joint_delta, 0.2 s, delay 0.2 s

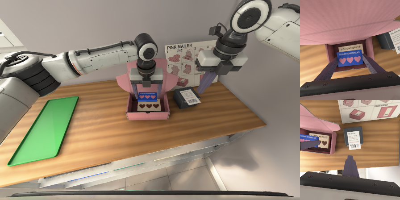R joints 91 47 -72 105 89 -104 58, 472 -221 1061, 13 0 -99, 0 -100 0, 0. L joints 89 13 -85 84 79 -92 71, 515 12 980, 17 0 -99, 0 -100 0, 98. Torso joints 388. Base. Head 0 48. Camera 149 -1 1355, 67 0 -74, 0 -100 0

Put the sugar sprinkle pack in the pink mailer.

R500500501500500500500500 L438490467474442556498511 B500500500 E500500
